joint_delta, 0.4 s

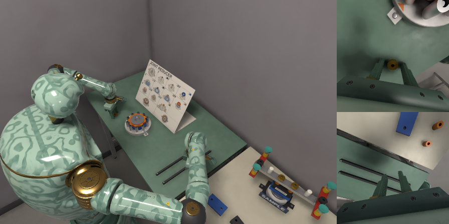R joints 91 56 -90 106 -127 104 72, 468 -281 115, 0 0 -100, -81 -59 0, 30. L joints 78 75 -96 118 97 -84 16, 371 361 16, 0 1 -100, -82 -57 -1, 46. Torso joints 337. Base. Camera 81 -624 1002, 42 57 -71, 80 -60 0

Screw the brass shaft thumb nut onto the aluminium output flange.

L500499500498501500499454
